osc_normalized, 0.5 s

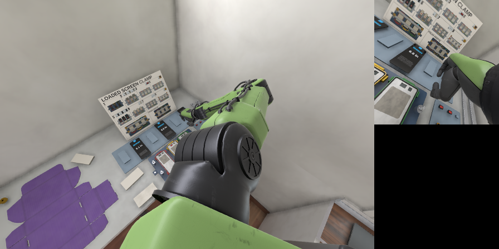R 292 -589 78, 5 -5 -100, 91 -41 7, 9, tips 17 30 107, 18 64 108, 6 44 74, -10 40 66. Base. Head -68 53. Camera 78 -70 793, 23 -56 -79, -93 -37 0

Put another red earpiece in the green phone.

[-0.309, -0.288, -0.079, 0.043, 0.010, -0.028, 0.81, 0.000, 0.000, 0.000, 0.000, 0.000, 0.000, 0.000, 0.000, 0.000, 0.000, 0.000, 0.000, 0.000, 0.000, 0.000, 0.000, 0.000]
